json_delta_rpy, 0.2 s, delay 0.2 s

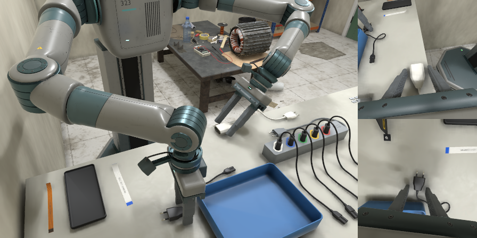R 735 -185 14, 0 0 -100, -97 24 0, 50. L 532 101 22, -8 -63 -77, -99 13 0, 64. Camera 1063 -396 596, -68 41 -61, 51 86 0

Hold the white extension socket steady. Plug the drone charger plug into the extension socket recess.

{"right": {"position": {"x": -0.4, "y": 0.0, "z": -0.1}, "grip": 0.13}, "left": {"position": {"x": -0.3, "y": 0.3, "z": -0.2}, "rotation": {"roll": -0.1, "pitch": 0.1, "yaw": 0.0}, "grip": 0.27}}
